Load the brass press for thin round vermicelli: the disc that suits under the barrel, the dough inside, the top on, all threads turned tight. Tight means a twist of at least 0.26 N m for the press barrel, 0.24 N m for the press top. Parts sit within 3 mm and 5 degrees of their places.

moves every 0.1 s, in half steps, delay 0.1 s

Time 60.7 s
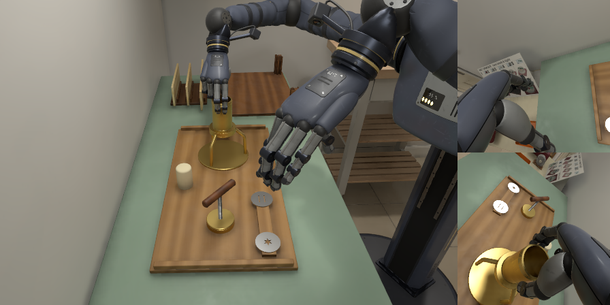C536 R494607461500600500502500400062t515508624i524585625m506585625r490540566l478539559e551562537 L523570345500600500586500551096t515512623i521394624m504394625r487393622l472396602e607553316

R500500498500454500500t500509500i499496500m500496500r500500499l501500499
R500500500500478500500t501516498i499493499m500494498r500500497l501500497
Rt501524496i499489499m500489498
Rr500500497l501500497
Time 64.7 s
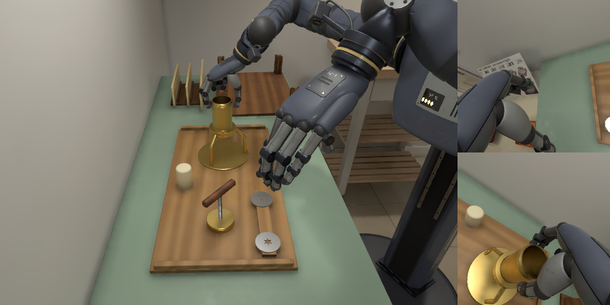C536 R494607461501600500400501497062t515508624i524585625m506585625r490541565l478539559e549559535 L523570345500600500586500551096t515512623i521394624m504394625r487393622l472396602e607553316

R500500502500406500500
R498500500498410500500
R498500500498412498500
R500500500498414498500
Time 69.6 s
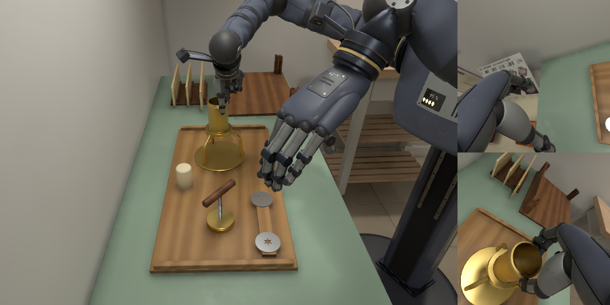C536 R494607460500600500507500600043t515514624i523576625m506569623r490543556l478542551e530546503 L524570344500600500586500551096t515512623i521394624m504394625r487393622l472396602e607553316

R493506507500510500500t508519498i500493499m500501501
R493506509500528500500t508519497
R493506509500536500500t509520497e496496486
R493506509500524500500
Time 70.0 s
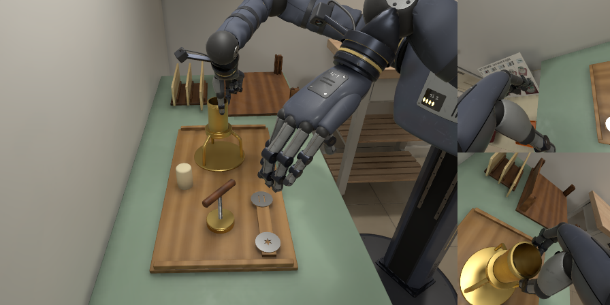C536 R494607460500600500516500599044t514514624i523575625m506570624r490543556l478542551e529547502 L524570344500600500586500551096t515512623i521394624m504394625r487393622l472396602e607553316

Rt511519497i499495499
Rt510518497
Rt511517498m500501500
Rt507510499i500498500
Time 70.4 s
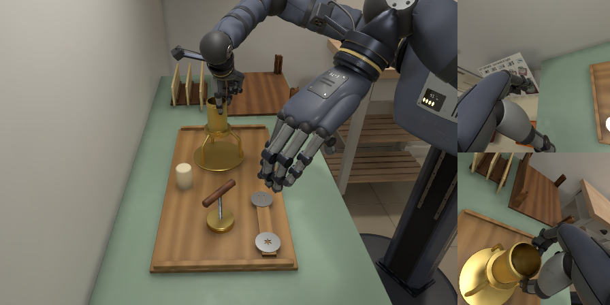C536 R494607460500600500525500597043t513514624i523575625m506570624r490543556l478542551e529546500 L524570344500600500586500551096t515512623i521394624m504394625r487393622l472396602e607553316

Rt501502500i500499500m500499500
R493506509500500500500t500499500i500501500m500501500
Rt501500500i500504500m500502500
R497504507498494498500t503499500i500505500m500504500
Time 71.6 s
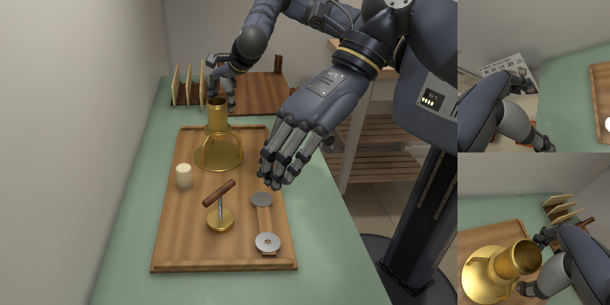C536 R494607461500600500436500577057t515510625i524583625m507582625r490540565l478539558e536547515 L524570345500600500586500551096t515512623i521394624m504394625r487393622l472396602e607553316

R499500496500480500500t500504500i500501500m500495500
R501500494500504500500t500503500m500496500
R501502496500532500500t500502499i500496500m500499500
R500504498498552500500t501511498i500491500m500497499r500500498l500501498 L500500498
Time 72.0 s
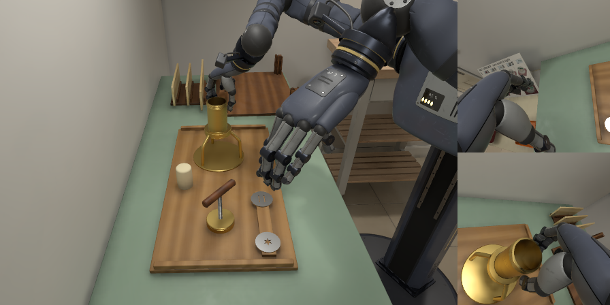C536 R494607461500600500430500571047t515518625i523585625m506575625r490540566l479539559e538547519 L524570345500600500586500551096t515512623i521394624m504394625r487393622l472396602e607553316

R500504498500558500500t501518496i499487499m500493498r500500497l501500497
R500504500500550500500t503521495i499487498m500491497l501501497
R498502500500528500500t506522495i499485498m500491498r500500497l501501498
Rt507519496m500495499r500500497l501500498
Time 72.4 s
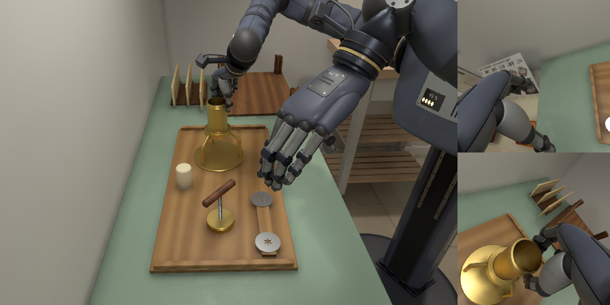C536 R494608461500600500461500592036t511523623i523579625m506569623r490540563l479540556e534546511 L524570344500600500586500551096t515512623i521394624m504394625r487393622l472396602e607553316

Rt508515497i500489499m500498500l500500498
Rt508510498i499492499m500501501r500501497l500500498
R494502501500512500500t508505500i499495500m500504502l500500498
R494502501500540500500t507503500i499496500m500505502r500501497l500501498e488496474
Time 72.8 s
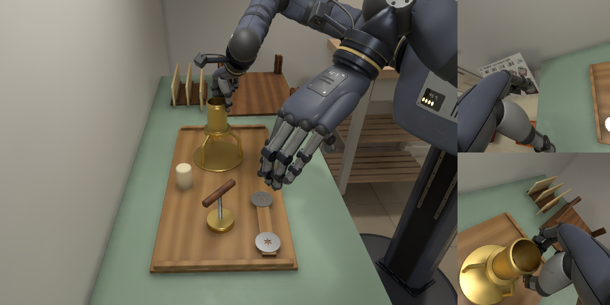C536 R494608461500600500463500593036t512523623i523578625m506568624r490541559l479540554e533546510 L524570345500600500586500551096t515512623i521394624m504394625r487393622l472396602e607553316

R494502499500552500500t506502501i500498500m500503501r500501498
R494502499500534502500t506502500r500501500l500501501
Rt505501500m500501500r500500502l500500502
Rt507498500i501499500m500503500r500499505l500499504
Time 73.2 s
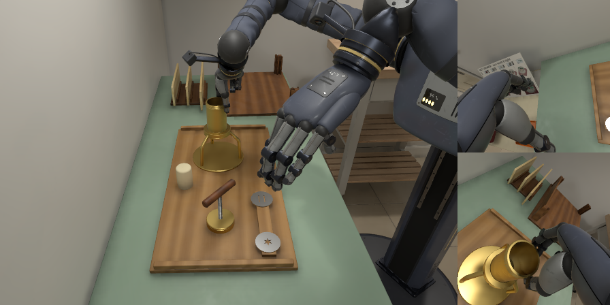C536 R494608461500600500488500599038t509521624i523576625m506572625r490542558l478541553e531546506 L524570345500600500586500551096t515512623i521394624m504394625r487393622l472396602e607553316

Rt508497501
Rt509498501
R494502501500512500500t510500501i500499500r500500502l500500502
R496502501500540500500t508503500r500500502
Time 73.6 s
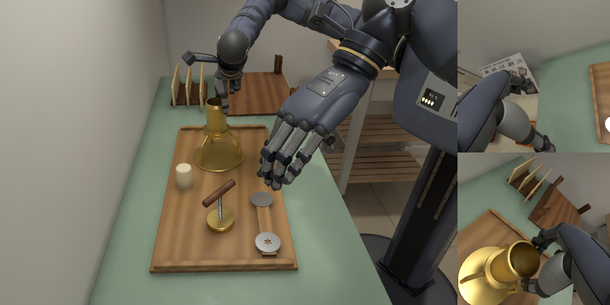C536 R494608461500600500489500599044t513516624i524575625m506575625r490541562l478540556e531546506 L524570345500600500586500551096t515512623i521394624m504394625r487393622l472396602e607553316

R496502501500552500500t508504500r500500502e490500475
R494502503500532500500t509506500r500500502l501500501
hold
Rt511508500l501500501
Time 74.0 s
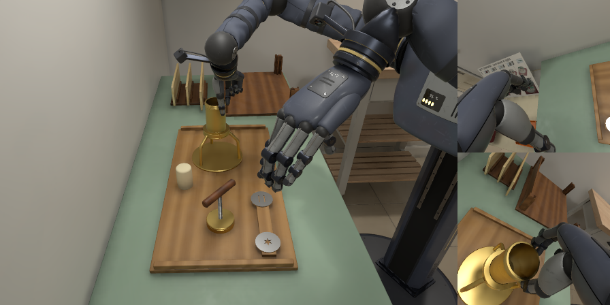C536 R494608460500600500514500599045t512515625i524574625m506575625r490541565l478540558e530546502 L524570344500600500586500551096t515512623i521394624m504394625r487393622l472396602e607554316

Rl500499501
Rt511509499r500499501
Rt511510499
Rt511504499i500507500m500506500
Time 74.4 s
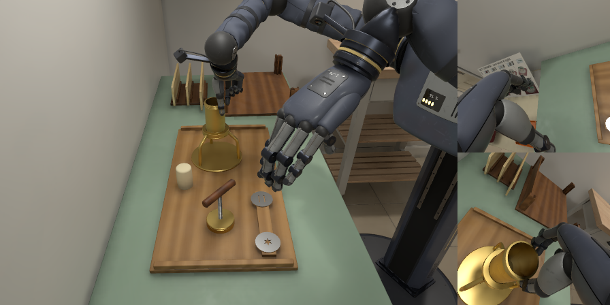C536 R494608460500600499514500599044t514515625i524574625m506575625r490540566l478539559e530546502 L524570344500600500586500551096t515512623i521394624m504394625r487393622l472396602e607553316

Rt511498499i500511500m500511500
Rt510497499m500509500
Rt510497500
R496500503500498500500t508499500
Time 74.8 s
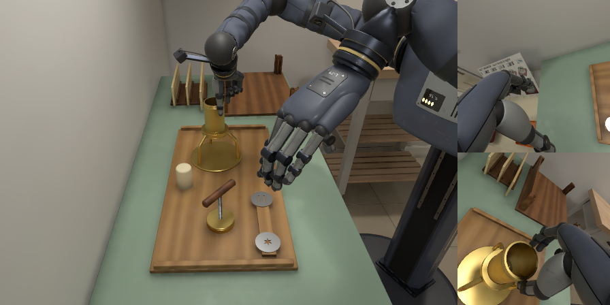C536 R494608461500600500514500599059t517510624i524584625m506585625r490540566l478539559e530546502 L524570345500600500586500551096t515512623i521394624m504394625r487393622l472396602e607553316

R496498503500480500500t506501500
R499498504500460500500t503502500
R501496504500434500500t500502500
R500496502500412500500t498502500e524498549
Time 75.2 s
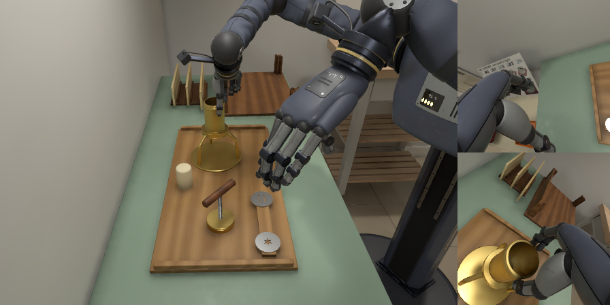C536 R493608461500600500492500600062t523508624i524585625m506585625r490540566l478539559e530546504 L523570345500600500586500551096t515512623i521394624m504394625r487393622l472396602e607553316

R500496500500402502500t494501500
R502496500500408502500t493506500i500495500m500495500
R502498500500428500500i500489500m500489500e533514556
R500498498500450500500t497505500i500499500m500495500
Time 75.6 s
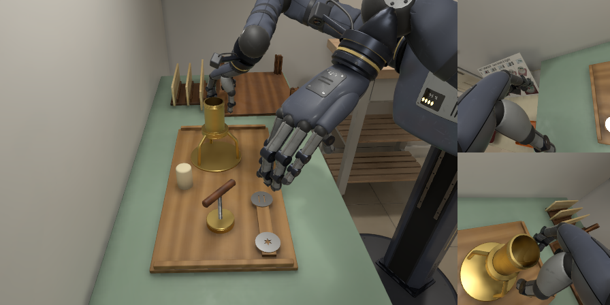C536 R494607462500600500430500571057t517512624i523586625m506582625r490540566l478539559e537548517 L524570345500600500586500551096t515512623i521394624m504394625r487393622l472396602e607553316

R499498494500474500500t499504500i501501500m500495500
R501498492500498500500t500504500i501501500
R501500492500526500500i501500500m500497500
R499504494498548500500t500501500i501498500m500499500
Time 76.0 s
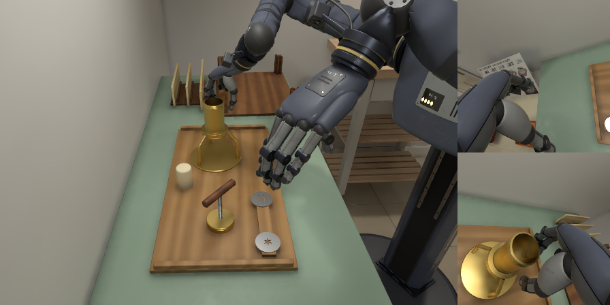C536 R494607462500600500422500562050t515517624i523588625m506575625r490540566l478539559e540549522 L523570345500600500586500551096t515512623i521394624m504394625r487393622l472396602e607553316

R500506498500558500500t500508499i500493500m500496499r500501498l501500499
R500504500500556500500t501517497i499489500m500492498r500500497l501500497
R502502500500534500500t502523495i499487499m500489497r500500497
R502500500t501517495r500500497l501500497
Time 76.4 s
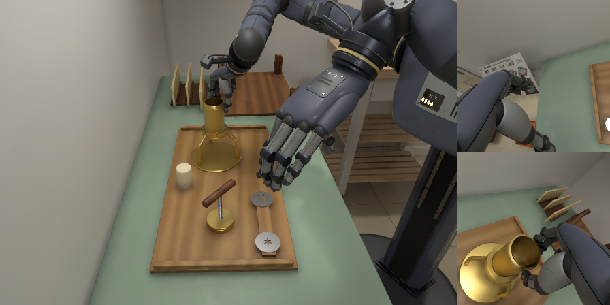C536 R493608461500600500451500587034t515527623i523581625m506569624r490540564l479539557e535547513 L523570344500600500586500551096t515512623i521394624m504394625r487393622l472396602e607553316

Rt501509498m500496499r500500497
Rt503498501i500496500m500501502r500500497l501501498
R496498499500508500500t503494502i501498500m500503502r500500497l500500498e499490492
R496500499500540500500t503494502i501499500m500503502r500501498l500501498e488488472
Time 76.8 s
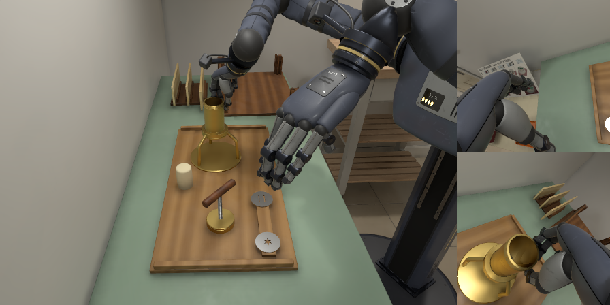C536 R494608461500600500454500589026t513531622i523578625m506564624r490540561l479540555e534547512 L524570345500600500586500551096t515512623i521394624m504394625r487393622l472396602e607553316

R498500498500564500500t502498501i500498500m500501501l499501500
R497500496500546500500t502495501i500499500m500507501r499501501l500501501
Rt503493501i500497501m500508501r500500507l500499506
Rt504492500i500498500m500507500
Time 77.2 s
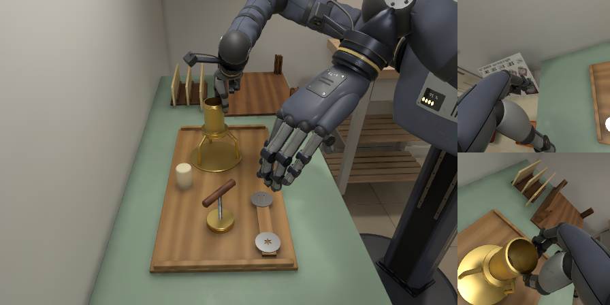C536 R494608461500600500484500599035t512523624i523576625m506570625r490541560l479540554e531546506 L524570344500600500586500551096t515512623i521394624m504394625r487393622l472396602e607553316

Rt504494500
Rt504497500
R500500500
R498502500t502501500
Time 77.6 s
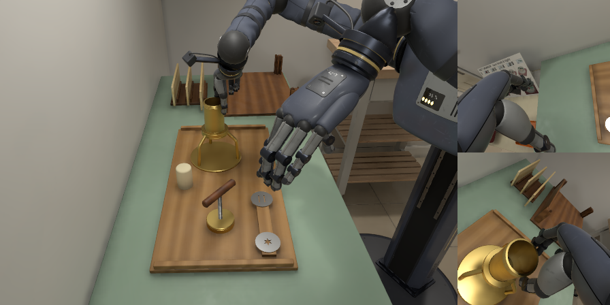C536 R494608461500600500484500599044t516516624i523574625m506575625r491541566l479539559e531546506 L524570345500600500586500551096t515512623i521394624m504394625r487393622l472396602e607553316

Rt501502500
Rt501503500
Rt501504500
Rt500505500
R500500500500502500500
R500500502500520500500t500505500
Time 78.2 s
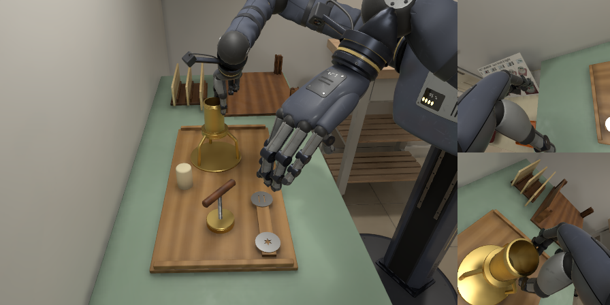C536 R493608461500600500484500599044t516516625i523575625m506575625r491541566l479539559e531546506 L524570345500600500586500551096t515512623i521394624m504394625r487393622l472396602e607553316

R500500502500550500500t500505500
R498502500500550500500t501506499
R496502501500524500500t503507499
hold
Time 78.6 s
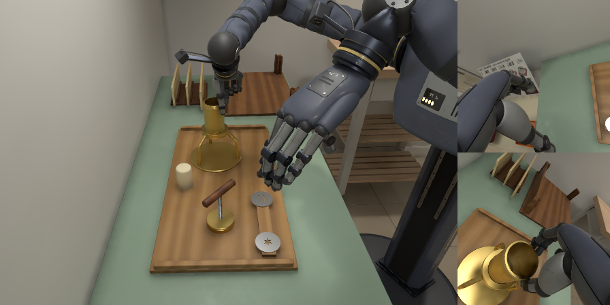C536 R494608461500600500510500599043t512517624i523575625m506575625r491541566l479539559e529547503 L524570344500600500586500551096t515512623i521394624m504394625r487393622l472396602e607553316

Rt506506500
R497500505t507505500i500501500m500502500
Rt508496500i500510500m500510500
Rt508493500m500510500
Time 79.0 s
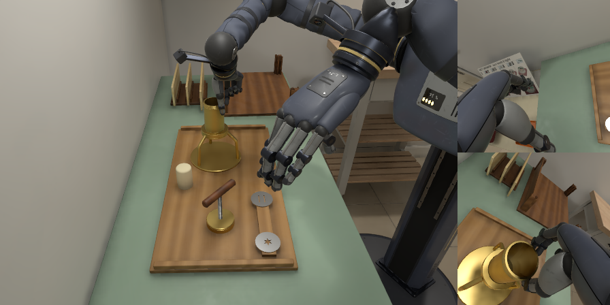C536 R494608461500600500512500599043t511517624i523575625m506575625r491541566l479539559e529547502 L524570345500600500586500551096t515512623i521394624m504394625r487393622l472396602e607553316

Rt509493500
R496500503500500500500t507495500i500503500
R498498500500488500500e505492503
R498498500500470502500
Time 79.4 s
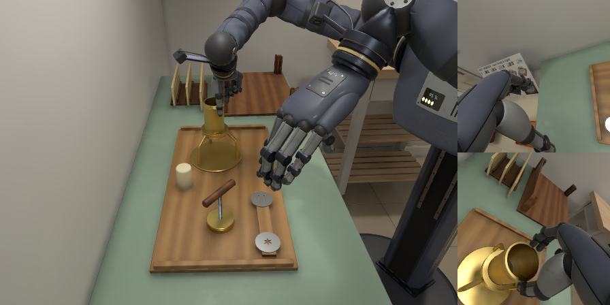C536 R493608461500600500512500599062t517508624i523585625m506585625r491541566l479539559e529547502 L524570345500600500586500551096t515512623i521394624m504394625r487393622l472396602e607553316

R500496500500444502500
R500496502500420500500t498501500
R502496502500406500500t495501500e529502558
R502498500500404500500t495502500i500499500m500499500
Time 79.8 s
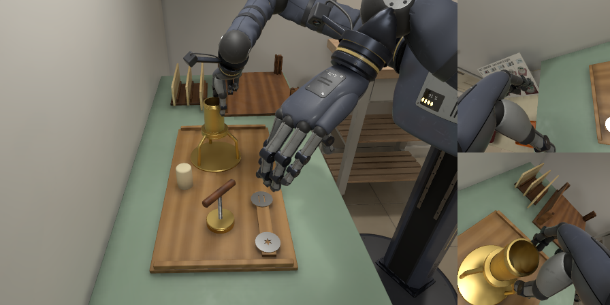C536 R493608461500600500471500596063t520507624i523585625m506585625r491541566l479539559e532546508 L523570345500600500586500551096t515512623i521394624m504394625r487393622l472396602e607553316

R502498500500418500500t497511500i500490500m500491500
R500498500500438500500t499505500i500498500m500498500
R499496496500462500500t500510499i500493500m500497499r499500498l500500499
Rt501516498i501490500m500495499r499500497l501500497
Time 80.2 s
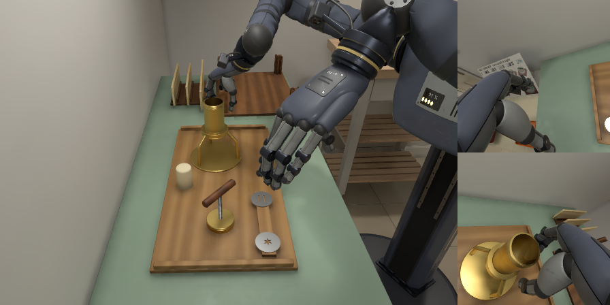C536 R493608462500600500422500562053t515515624i522585625m506580625r491541566l479539559e539550522 L523570345500600500586500551096t515512623i521394624m504394625r487393622l472396602e607553316

R501500492500512500500t501520496i501486499m500492498r500500497e494488487
R500502490498538500500t501514497r500500497l501501497e480478465
R501502492498554500500t501513497i500481498m499490499r500500497 L501500496
R501504496500560500500i499480498m499491499r500500497l500500498 L502500498
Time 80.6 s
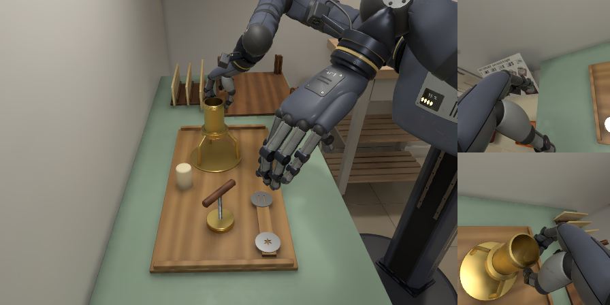C536 R493608462500600500426500567033t515531622i523583625m506573623r490540563l479539556e538548520 L523570345500600500586500551096t515512623i521394624m504394625r487393622l472396602e607553316

R501502496500546500500t504510498r500500497l500500498
Rt505506499i500487498m500498500l500500498
R497502496500506500500t505502500i500490499m501501501r500501497l500501498
Rt506499501i500492499m501503502l500501498
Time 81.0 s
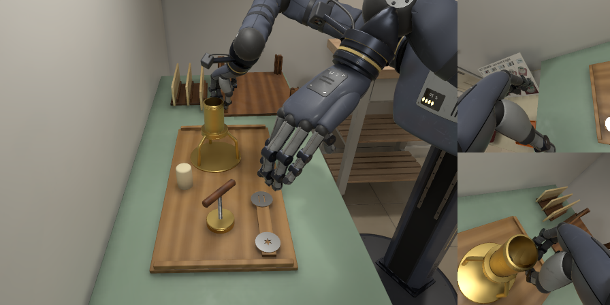C536 R494608462500600500449500586022t513533622i523576625m506565622r490540559l479540553e535547513 L524570345500600500586500551096t515512623i521394624m504394625r487393622l472396602e607553316

R497502494t506496502i500494500m500504502
R497502494500520500500t505495501i500495499m500504501r500501500
R497502494500548500500t504496501r500501502l500500502e482492462
R497502494500548500500t501497500m500502500r500500503l501499503
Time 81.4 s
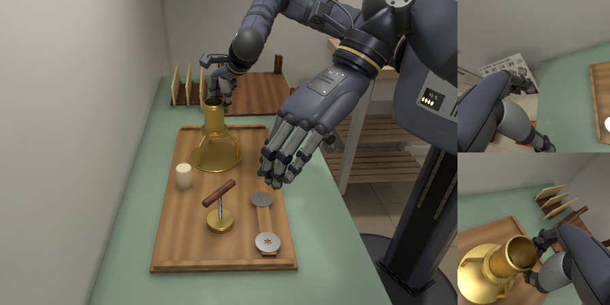C536 R494608462500600500455500589029t514528623i524575626m506569625r490541557l478541552e534547512 L524570345500600500586500551096t515512623i521394624m504394625r487393622l472396602e607553316

R497500494500526500500i500497500r500499503l501499503
Rr500499503l500499503
Ri500498500r500499503
Rt503500501l500500502
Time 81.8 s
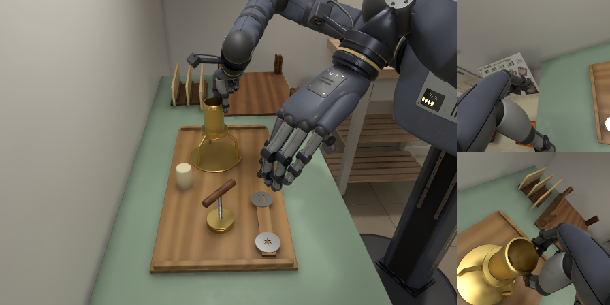C536 R494608461500600500475500597033t512524623i524573625m506571625r490541561l479540555e532546508 L524570345500600500586500551096t515512623i521394624m504394625r487393622l472396602e607553316

R498500498500520500500r500500502
R498500498500548500500l501500501
R498500498500548500500
R496502499500524500500t504496500i500503500m500504501r500500502l500500502
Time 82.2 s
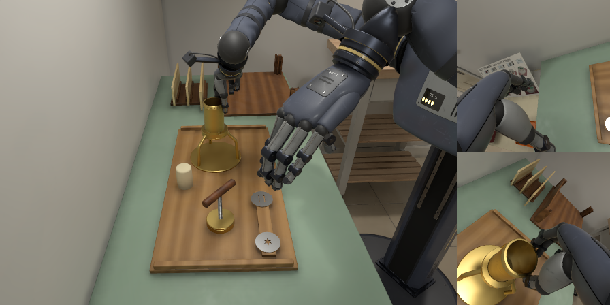C536 R494608461500600500491500600033t511523624i524571625m506571625r490541564l479540557e531546505 L524570345500600500586500551096t515512623i521394624m504394625r487393622l472396602e607553316

R496500501500508500500t507495500
R496500501t508495500
Rt508498500 L498500500
R498500498500512500500t509500500l500499501
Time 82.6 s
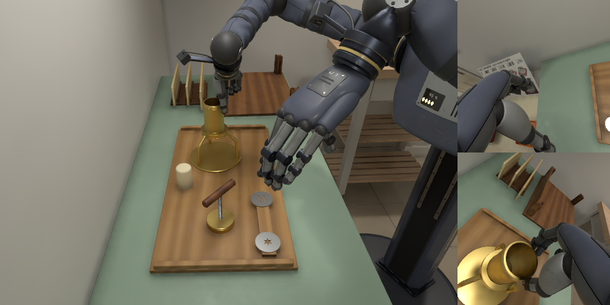C536 R494608461500600500500500600041t511518624i524574625m506574626r490541565l479540559e530547504 L524570345500600500586500551096t515512623i521394624m504394625r487393622l472396602e607553316

R498500498500526500500e496494484
R496500499500526502500t509501501
Rt509503501
Rt509505500
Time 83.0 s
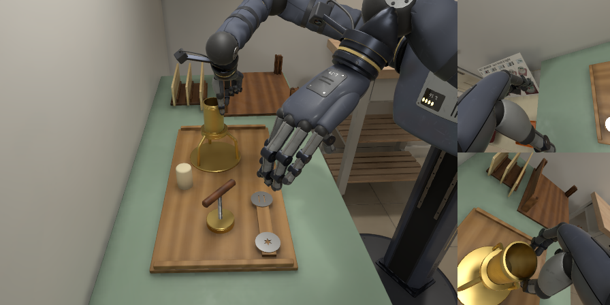C536 R494608461500600500512500599044t513515624i524574625m506575626r490541566l478539560e530546502 L524570345500600500586500551096t515512623i521394624m504394625r487393622l472396602e607553316

hold
Rt509506500
Rt508507500
hold
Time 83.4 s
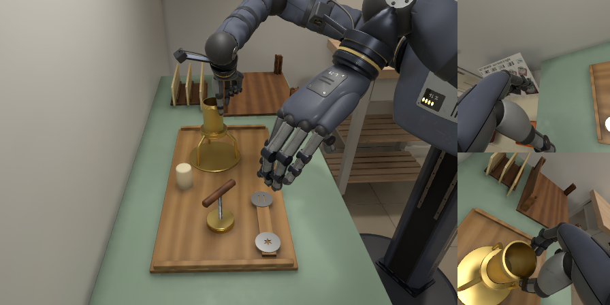C536 R494608461500600499513501599044t515516625i524574625m506575626r490541566l478539560e530546502 L524570345500600500586500551096t515512623i521394624m504394625r487393622l472396602e607553316

Rt508508499
Rt508499499i500509500m500508499
Rt508489500i500516501m500516500
Rt507487500i500514500
Rt505488500
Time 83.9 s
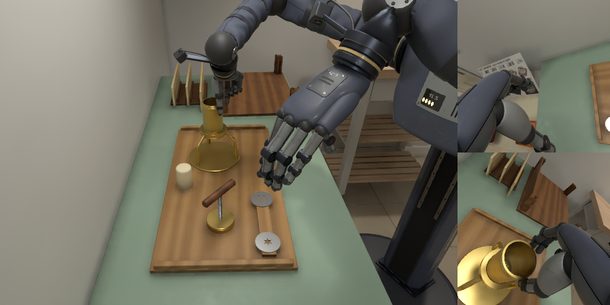C536 R494608461500600500513500599056t518512625i524583626m506583625r490541566l478539560e530546502 L524570345500600500586500551096t515512623i521394624m504394625r487393622l472396602e607553316

Rt502493499
Rt496498500
R498500498500498498500t494501500
R491498497500488498500t494503500
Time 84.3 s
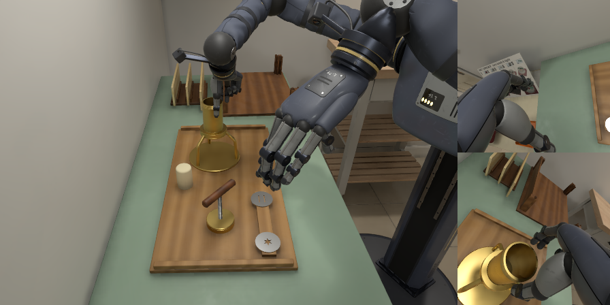C536 R493608461499600500514500599075t521501624i524590625m506590626r490541566l478539560e530546502 L523570345500600500586500551096t515512623i521394624m504394625r487393622l472396602e607553316

R485496496500476500500
R477494493500464502500t498501500
R474494492500460502500
R481496493500468500500
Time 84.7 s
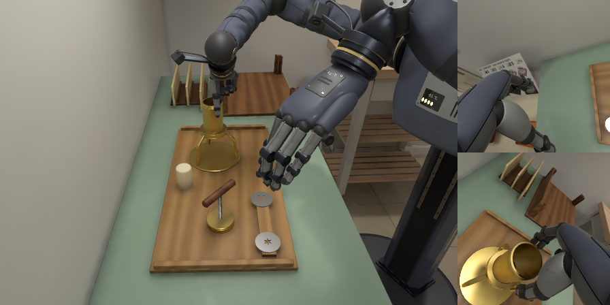C536 R490608460500600500497500600072t516503624i524590625m506590626r490541566l478539560e530545502 L523570345500600500586500551096t515512623i521394624m504394625r487393622l472396602e607553316

R487498496500472500500
R494498499500466500500
R500498500500450500500e515496532
R502500502500428500500
